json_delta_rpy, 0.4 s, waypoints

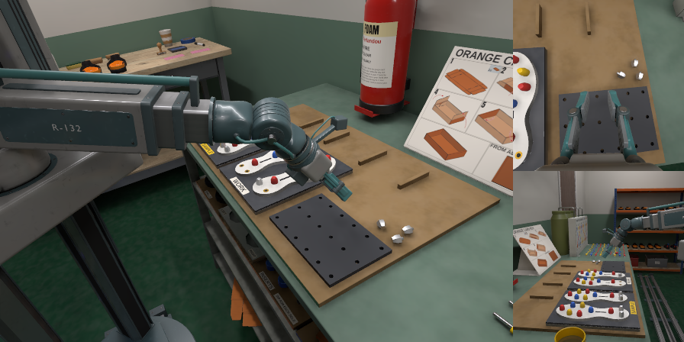R 580 339 101, 40 42 -81, 79 -62 7, 32. Base. Camera 740 -208 525, -46 70 -54, 87 47 -12

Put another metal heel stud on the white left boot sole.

{"arm": {"position": {"x": 118.7, "y": -23.9, "z": -31.6}, "rotation": {"roll": 13.8, "pitch": -5.5, "yaw": -16.7}}, "base": {"forward": 0.1, "left": 0.0, "turn_left": 0.0}}
